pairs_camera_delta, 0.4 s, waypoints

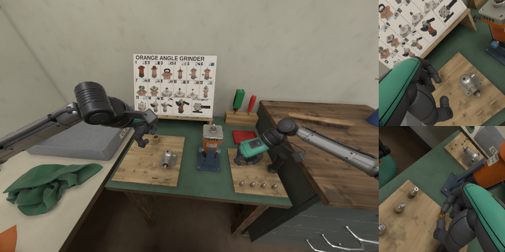R 234 166 547, 0 76 64, -100 2 -2, 3, tips 17 34 106, 18 58 108, 7 44 69, -10 41 62, -21 40 56. L -136 45 440, 0 77 64, -27 62 -74, 15, tips 17 -26 106, 17 -69 107, 6 -44 74, -10 -40 66, -21 -39 59. Base. Head 0 31. Camera 518, 0 -77 -64

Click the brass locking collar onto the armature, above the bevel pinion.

R: position x=-45 y=-116 z=-74 rotation rx=+0.2 ry=+8.8 rz=+7.2 grip=-2 thumb thumb_x=+0 thumb_y=+1 thumb_z=-1 index index_x=+0 index_y=-2 index_z=-1 middle middle_x=+0 middle_y=+0 middle_z=+0 ring ring_x=+0 ring_y=+0 ring_z=+0 little little_x=+0 little_y=+0 little_z=+0 | L: position x=+0 y=+0 z=+0 grip=+1 thumb thumb_x=+0 thumb_y=+1 thumb_z=+0 index index_x=+0 index_y=+0 index_z=+0 middle middle_x=+0 middle_y=+0 middle_z=+0 ring ring_x=+0 ring_y=+0 ring_z=+0 little little_x=+0 little_y=+0 little_z=+0 | base forward=+0 left=+0 turn_left=+0.0
